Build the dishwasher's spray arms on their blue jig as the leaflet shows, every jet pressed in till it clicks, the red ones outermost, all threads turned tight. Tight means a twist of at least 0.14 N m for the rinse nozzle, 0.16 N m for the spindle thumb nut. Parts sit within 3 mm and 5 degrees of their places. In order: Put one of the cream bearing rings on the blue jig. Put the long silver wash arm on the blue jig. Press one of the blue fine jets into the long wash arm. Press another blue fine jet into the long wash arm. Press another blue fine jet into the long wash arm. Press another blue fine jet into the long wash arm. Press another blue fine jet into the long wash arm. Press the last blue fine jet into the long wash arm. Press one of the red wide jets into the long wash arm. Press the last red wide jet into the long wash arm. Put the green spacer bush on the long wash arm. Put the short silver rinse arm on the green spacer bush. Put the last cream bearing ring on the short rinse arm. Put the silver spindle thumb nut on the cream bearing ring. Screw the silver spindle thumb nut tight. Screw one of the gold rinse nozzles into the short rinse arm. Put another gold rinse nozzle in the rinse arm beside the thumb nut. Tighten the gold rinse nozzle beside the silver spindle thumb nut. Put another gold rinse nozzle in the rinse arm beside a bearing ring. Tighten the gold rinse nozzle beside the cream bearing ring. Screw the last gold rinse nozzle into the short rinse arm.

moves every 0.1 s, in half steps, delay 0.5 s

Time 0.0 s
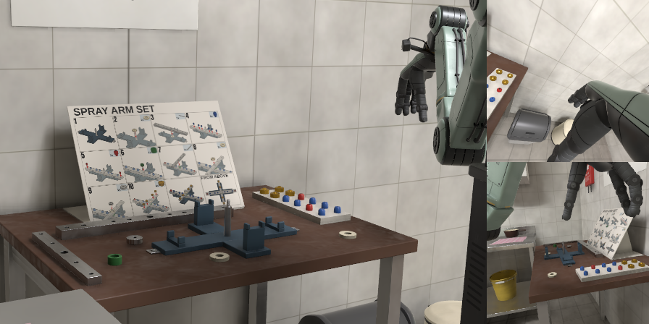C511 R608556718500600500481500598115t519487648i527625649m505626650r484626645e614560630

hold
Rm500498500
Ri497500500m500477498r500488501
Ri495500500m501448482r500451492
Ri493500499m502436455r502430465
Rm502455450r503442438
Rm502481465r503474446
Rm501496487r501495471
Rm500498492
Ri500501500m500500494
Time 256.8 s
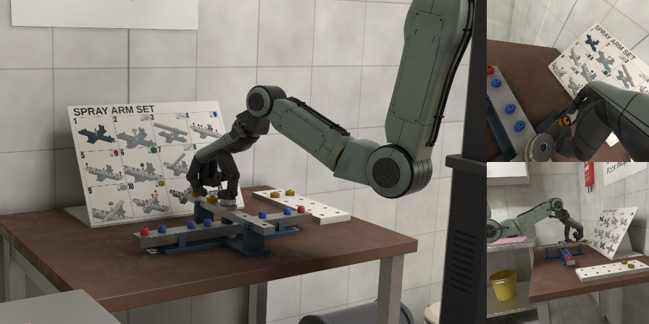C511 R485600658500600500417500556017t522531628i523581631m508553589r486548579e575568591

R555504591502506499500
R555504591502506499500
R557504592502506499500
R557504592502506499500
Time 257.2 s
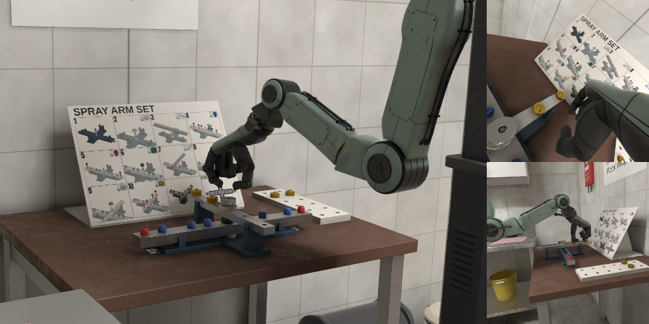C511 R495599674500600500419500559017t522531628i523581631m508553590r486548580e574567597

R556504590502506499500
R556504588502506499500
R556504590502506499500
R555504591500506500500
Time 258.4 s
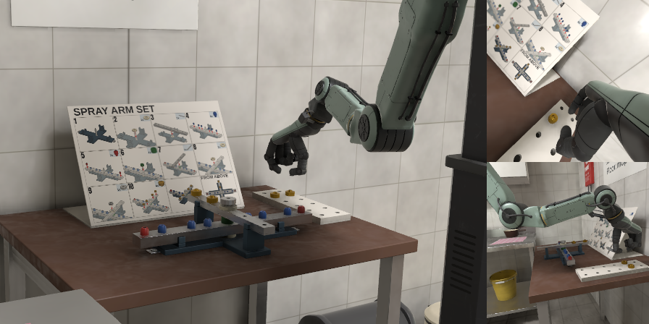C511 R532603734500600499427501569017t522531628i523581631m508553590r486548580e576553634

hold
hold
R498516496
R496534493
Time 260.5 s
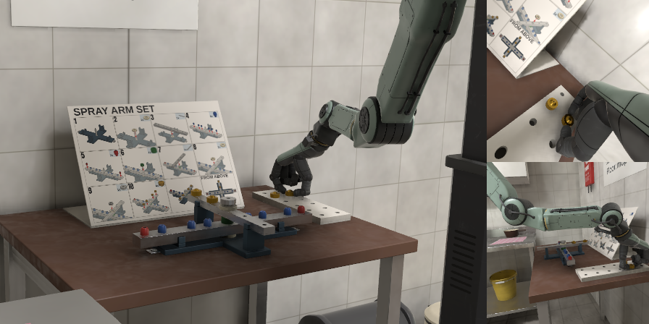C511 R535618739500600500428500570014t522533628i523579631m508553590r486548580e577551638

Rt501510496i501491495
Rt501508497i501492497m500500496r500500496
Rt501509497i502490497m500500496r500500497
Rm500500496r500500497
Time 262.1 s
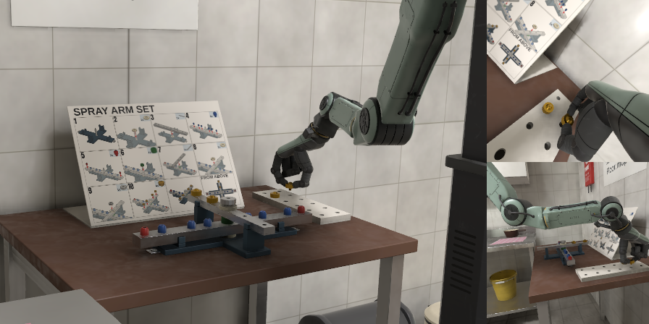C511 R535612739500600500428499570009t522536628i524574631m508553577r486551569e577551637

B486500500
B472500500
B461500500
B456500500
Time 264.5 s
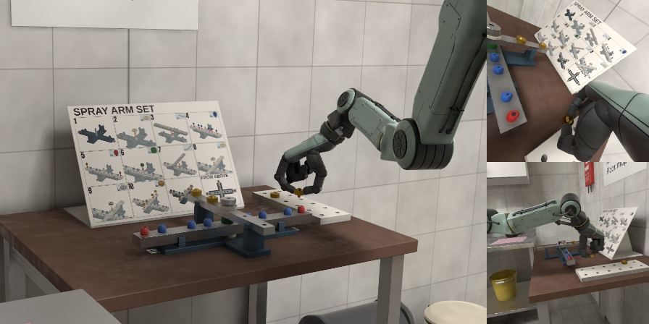C511 R536606695500600501408499540009t522536628i524574631m508553576r486551567e589558605

R455484415497462499500
R457486414497460499500
R458484416498460501500
R458484416498462501500
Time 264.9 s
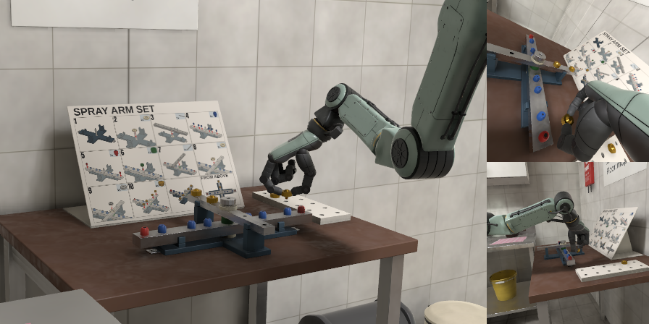C511 R527603676500600501401500512009t522536628i524574631m508553576r486551567e587561598

R457484414497462499500
R457484414497462499500
R457484419497462499500
R461486426498466501500
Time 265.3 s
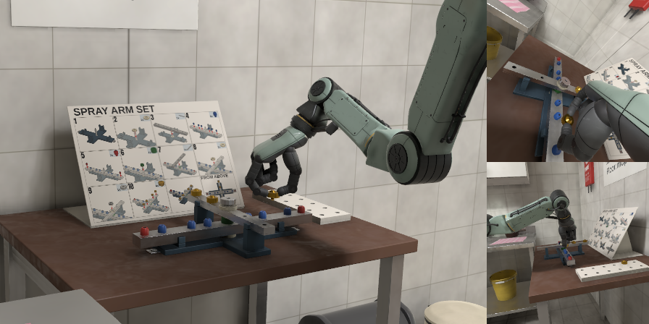C511 R517599658500600501402500482009t522536628i524574631m508553576r486551567e584562593

R472498447496476502500
R486512469496486502500
R494510489
hold
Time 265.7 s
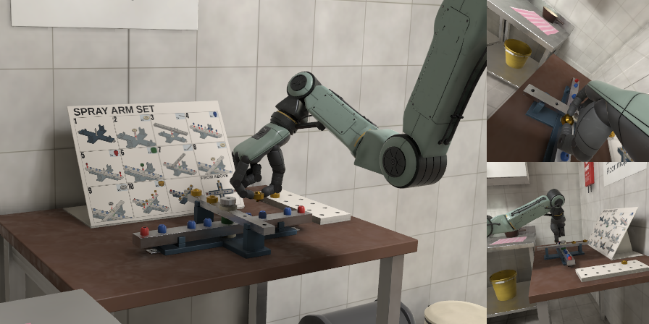C511 R508596639500600501411501455009t522536628i524574631m508553576r486551567e581563589

hold
R500500500
hold
hold
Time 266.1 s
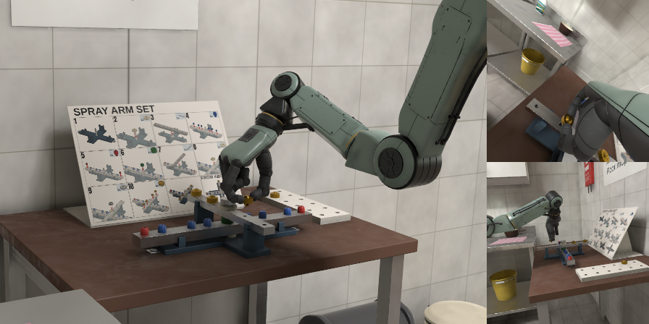C511 R503596629500600500419500442009t522536628i524574631m508553576r486551567e578563587

R497516499
R497530499499500498500
R497530499
R498524501
R500514500
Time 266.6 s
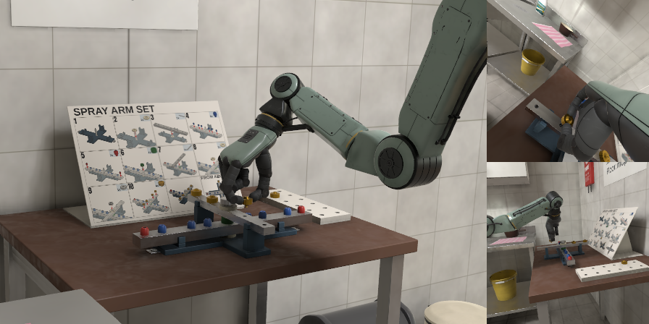C511 R503597629499600500419499442009t522536628i524574631m508553576r486551567e578563587

hold
hold
R502502499502506499500t502511496i502488494m500501500
R502502499502514499500t503517493i503483491
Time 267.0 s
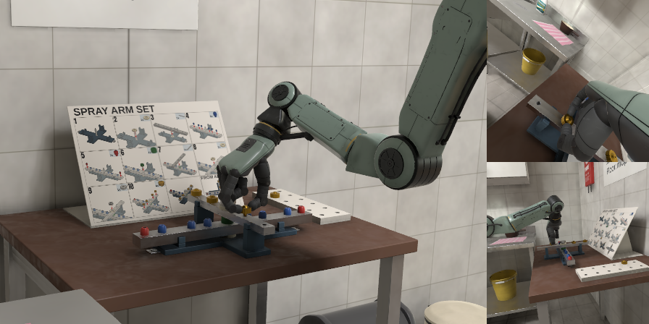C511 R502602629500600499419500442009t522536628i524574631m508553576r486551567e578563587

R502502499500524500500t503518492
R502502499500536500500t503519492i503482490m500500499
R502502499500550500500
R504502498500560500500
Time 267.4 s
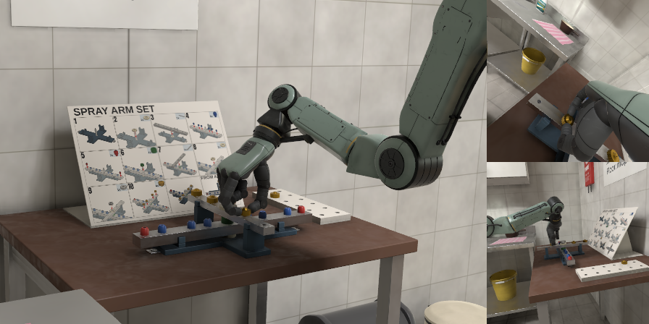C511 R502603629500600500418500442009t522536628i524574630m508553576r486551567e578563587

R504502498500564500500
R502504499502562499500
R502502499502548499500
R502502499501530502500
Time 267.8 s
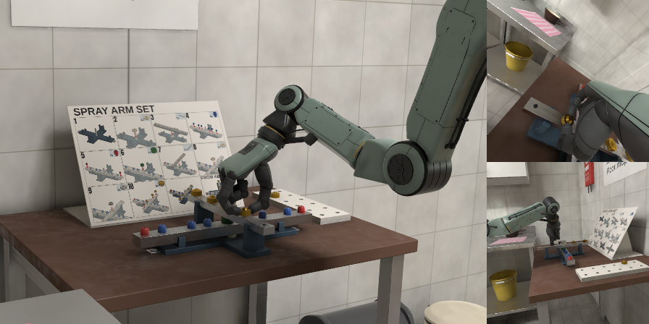C511 R503603629500600500408500462009t522536628i524574630m508554576r486551567e581565583

R502502499500514500500
hold
R501502497500502500500
hold
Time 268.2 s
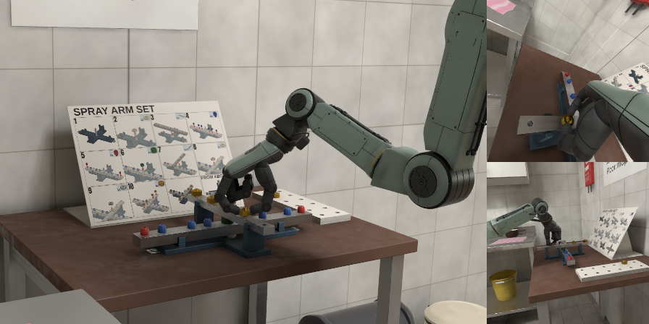C511 R503603629500600500400500506009t522536628i524574630m508554575r486551567e589568573

hold
R501504497502498499500t502514494i503485493
R501504497502496499500t501505498i501495498
R501502497499486498500t500499500i499500500
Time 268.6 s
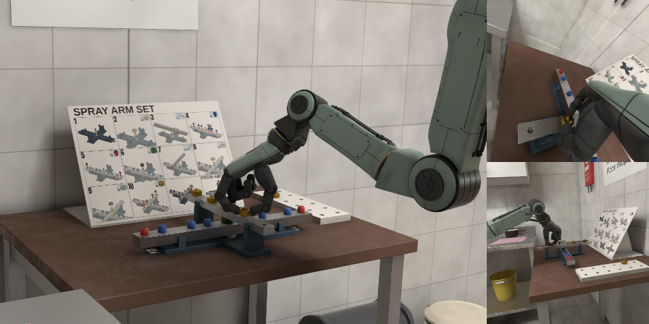C511 R503603629500600500401500516009t522536628i524574631m508554575r486551567e591568570

R499502498499474498500i500501500
R499502498500470500500t500499500
R499500498500468500500t500499500i500501500
R500498500500468500500t500497500i500502500
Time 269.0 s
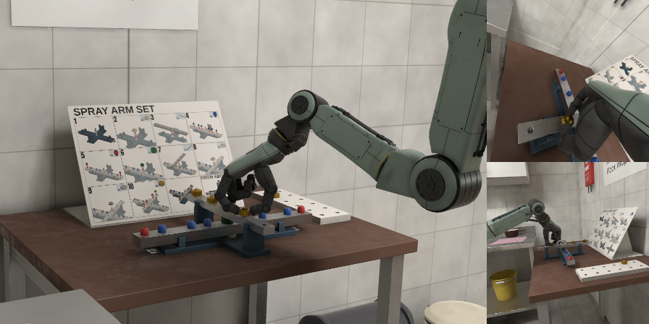C511 R503603629500600501401500515009t522536628i524574631m508554575r486551567e591568569

R499498503500468500500t500496500i499503499
R498498501498468501500
R497498499497468499500t499500500i500502500m500499503r500499502
R500498500499468498500t500502500i500501500m500499507r500499506
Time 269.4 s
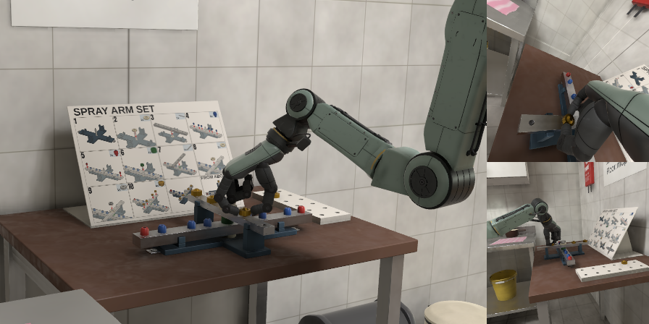C511 R503603629500600500400500497011t523535628i524576631m508554575r486551567e589568572

R500498500500468500500m500500507r500497508
R500498500500468500500t500501500m500500507r500498508
R500498500500468500500m500500507r500499506
R500496500500468500500r500500504
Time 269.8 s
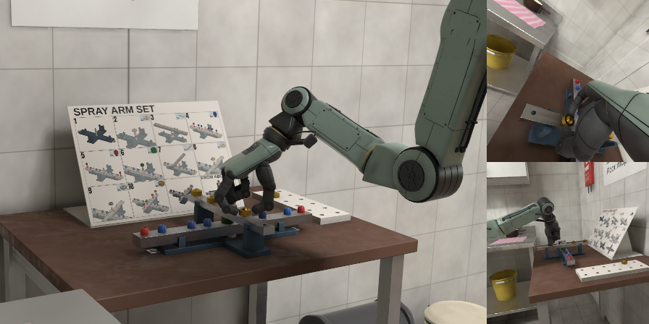C511 R503603629500600500404500472017t522531628i523579630m508554576r486551567e585566578

R501498497499470498500m500500504
R506500490499482498500
R515500485
R530500500
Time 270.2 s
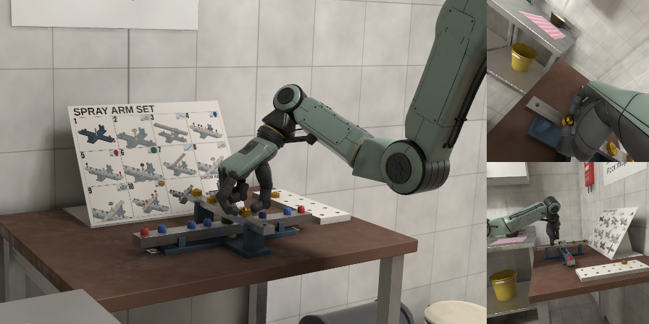C511 R503602629500600500414500449015t522533628i523580630m508553585r486548577e581564583

R533498519500500500500
R513500516
R490502507
R480502508
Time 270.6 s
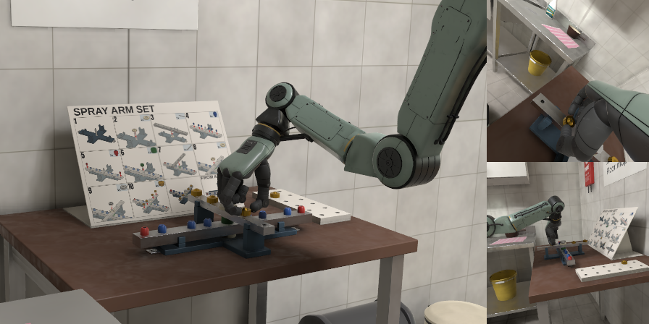C511 R504602628500600500424500435014t522533628i523580630m508553590r486548579e577562587

R476500515i499499500
R481500524i499498500
R489502526
R500502525i500495499
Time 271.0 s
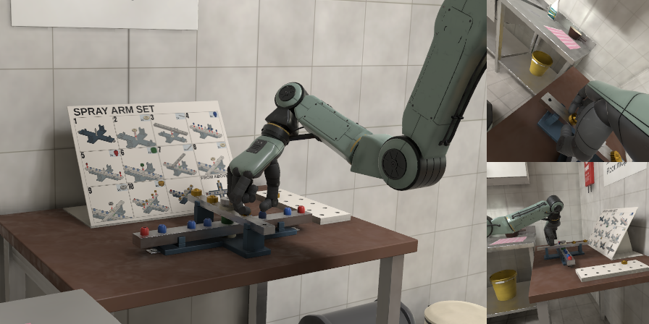C511 R508602629500600500424500434015t522533628i524581630m508553590r486548579e579563587

R502500517
R476500485i501492498
R451502458i501491498
R466502466i500497499
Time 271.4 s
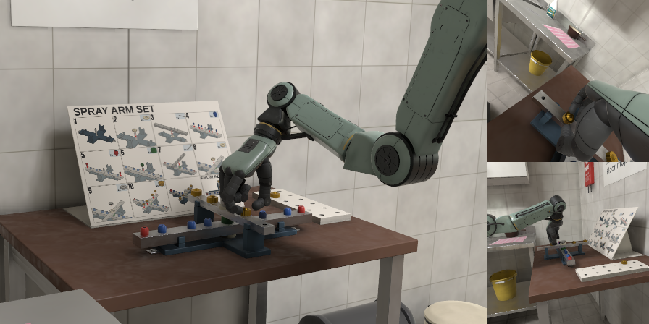C511 R504602631500600500424500434016t522533628i522583631m508553590r486548579e577562589

R500500487i500502501
R517502489t503504499
R520502483498500501500t505502499
R518502475t508502499i500501500
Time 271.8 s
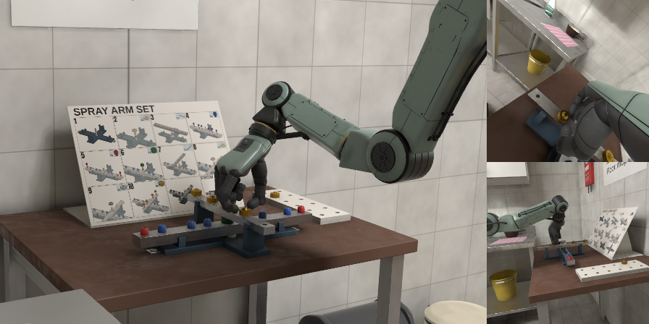C511 R500602631500600500424500435014t522533628i523578630m508553590r486548579e575561591

R511502469
R498504467t508504497
R495506473
R521504509
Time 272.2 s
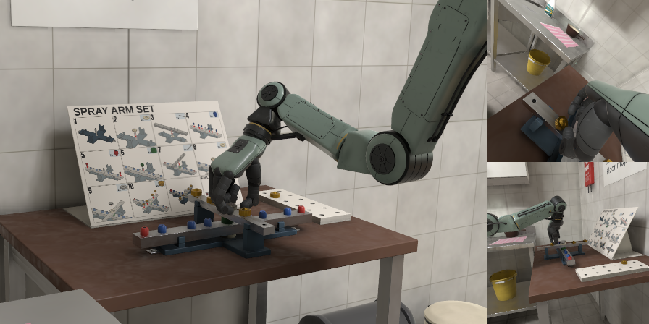C511 R499602629500600501424501435015t516532629i523579631m508553590r486548579e574561589

R551502545t499503498
R537500539t497500500
R502500512t496498501
R481500508
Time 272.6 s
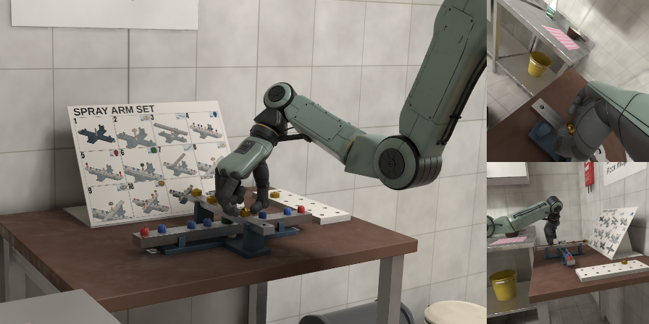C511 R502602624500600500424500435016t527531629i523580631m508553590r486548579e577563586

R475500513i499497499
R478500523
R489500526
R501498524i500496499
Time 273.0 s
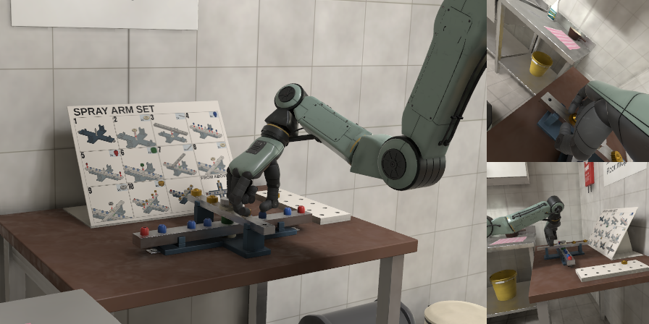C511 R508602629500600499425499434014t525534627i524583631m508553590r486548579e579563587

R502498517i500494498
R475500486
R451502458i501491497
R466500466i500497499
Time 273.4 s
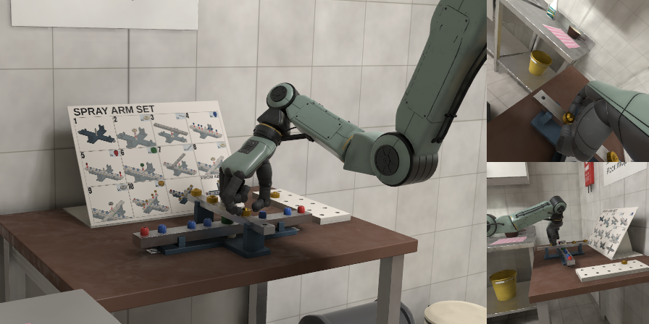C511 R504602631500600500425500434016t523533628i523583631m508553590r486548579e577562589

R499500485i499501501
R516502487t503504499i500503501
R519502481t504503499
R516502476t506503499i500501500
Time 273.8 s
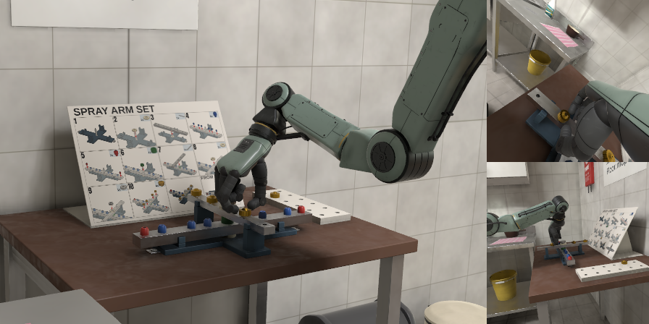C511 R500602631500600500424500435015t523532628i523579630m508553590r486548579e575561591

R509502470t507504498
R498502470
R494504476t504506497
R521502509t500507496
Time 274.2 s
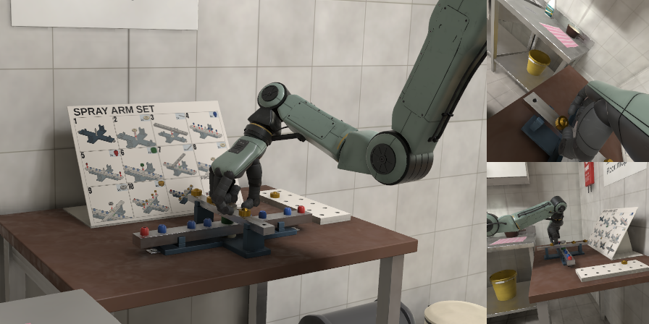C511 R500602629500600500424500435016t518531630i523579630m508553590r486548579e575561589

R550502544t498506497
R534502539t498501500
R500500513t497497502
R481500508
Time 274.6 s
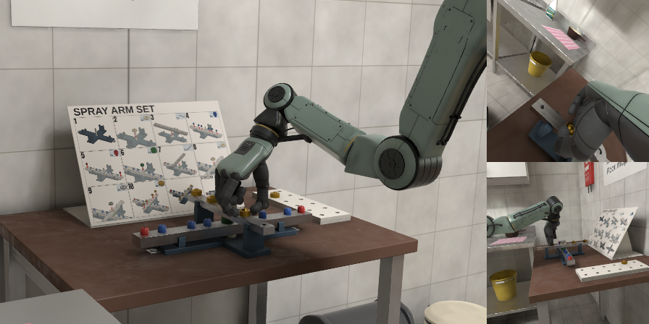C511 R502602624500600500424500435017t526530630i523580630m508553590r486548579e577563586

R476500515
R480500522i499497499
R491500525
R501498524i500495499
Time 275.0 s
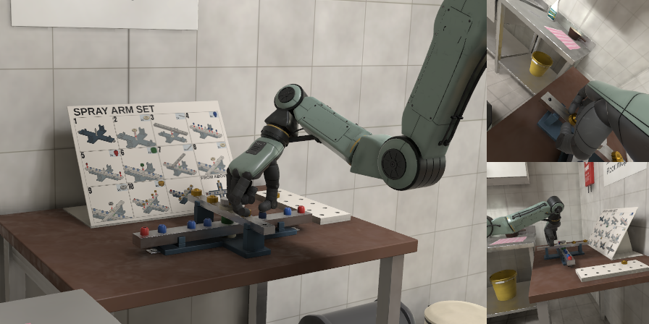C511 R508603629500600499425499434013t524536627i523583631m508553590r486548579e579563587

R502498517
R475500486i501491498
R450502456i501491497
R468500465i500497499
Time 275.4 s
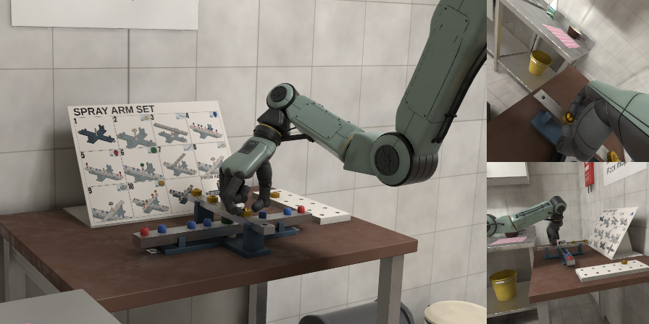C511 R504603631500600500425500434016t522533629i523583631m508553590r486548579e577562589

R500500487i500502500
R515502490t503504498
R518502482t504504498i499503501
R516500476t506503498
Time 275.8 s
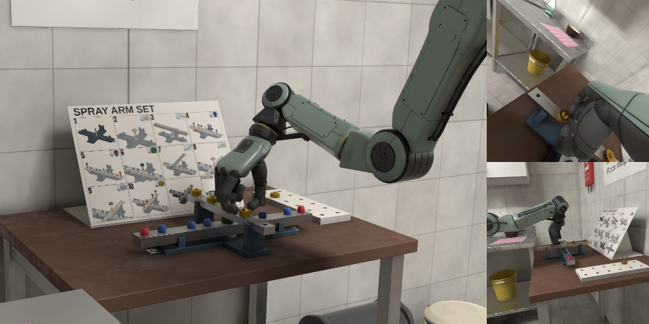C511 R500603631500600500424500435014t522533629i523578630m508553590r486548579e575561591

R511502469t507504498
R498502467t507504497
R490504469t505505497
R488502481t500506496
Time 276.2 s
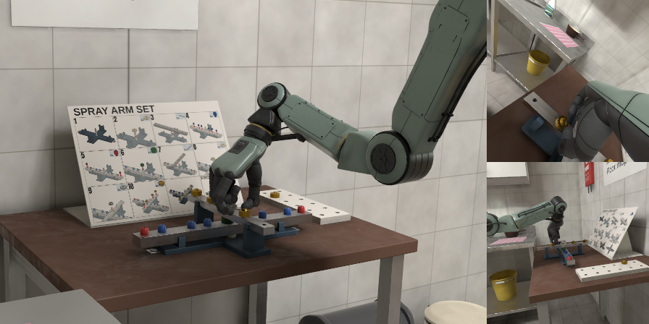C511 R499602629500600500424500435016t518531630i523579630m508553590r486548579e574561589

Rt498505498
Rt497503499
Rt497502500
R505500506t496500501
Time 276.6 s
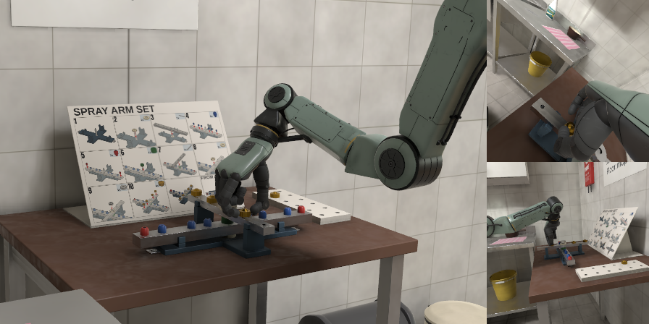C511 R502602624500600500424500435017t526531629i523580631m508553590r486548579e577563586

R529502530t495499501
R552502552t495497502
R534502539t496496502
R502500512t500497501
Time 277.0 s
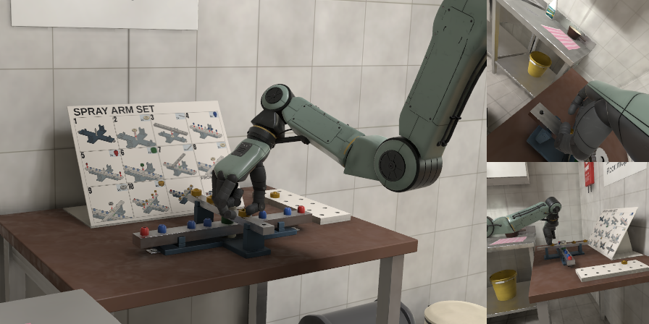C511 R501603622500600500424500435012t526536626i523580631m508553590r486548579e577563585

R481500508i500496499
R478500514i501496499
R482500521i501496499
R490500523t501500500i501495498
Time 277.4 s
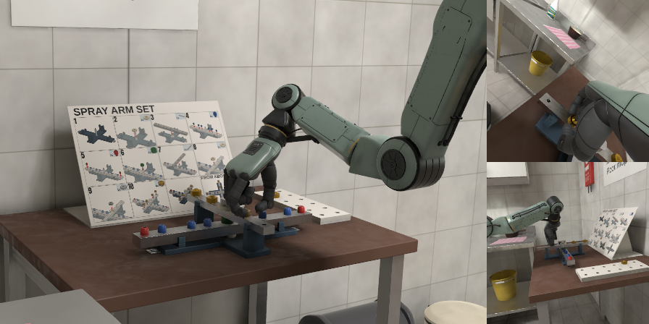C511 R508603629500600500424499435014t521535628i523583631m508553590r486548579e579563586

R501500524
R503500519i500494498
R476500488i501492498
R452500460i501491498
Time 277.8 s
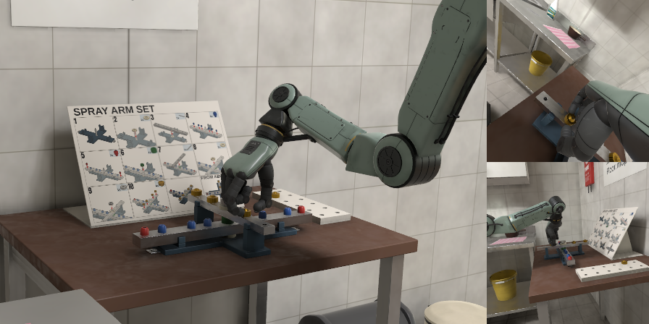C511 R505603630500600500425500434016t521533628i523582631m508553590r486548579e578562588

R468500465i500497499
R499500485i500502501
R516502487t503504499i499504501
R520502483t505503499
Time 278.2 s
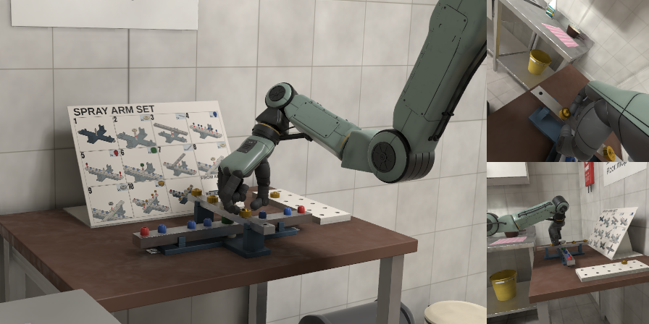C511 R503603633500600500424500435016t522533628i523582631m508553590r486548579e576561591

R518502475
R511504469t508503498
R501504468t507504497
R497506472t506505496
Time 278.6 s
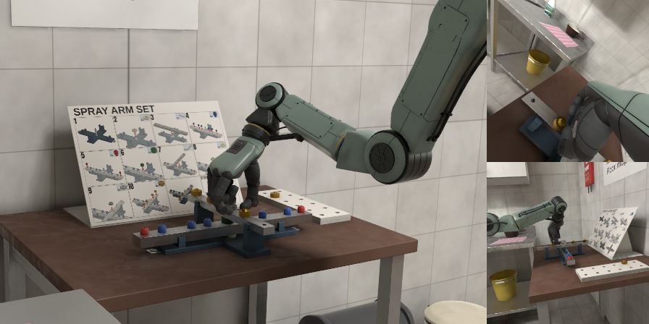C511 R498603629500600500424500435015t518531629i523578630m508553590r486548579e574561590

R520504508t502506496
R548502545t499505498
R536500538t497501500
R502500512t496498502
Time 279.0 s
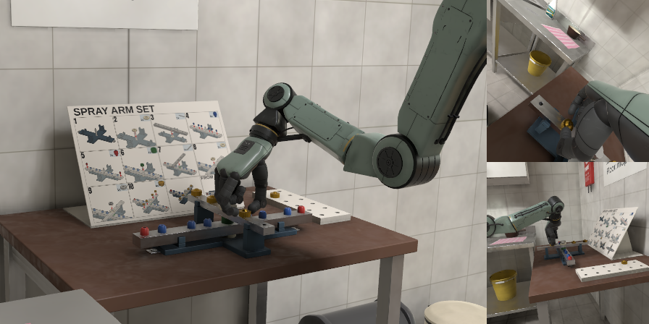C511 R502602626500600500424500435018t522529631i523580630m508553590r486548579e577562587

R484500508
R478500514i500496499
R482500521i500495499
R491500525
